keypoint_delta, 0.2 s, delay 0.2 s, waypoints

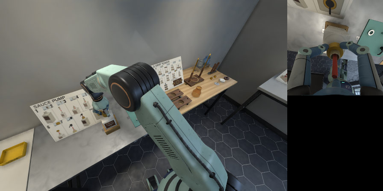R -260 601 391, 1 100 -1, 98 -1 20, 39, tips 0 -28 146, 26 7 145, -20 20 146. Base. Camera 795, 0 74 67, 100 0 0

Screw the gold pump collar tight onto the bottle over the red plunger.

R500501500497499495504499504t500497500i503501500m498502500 B500500500
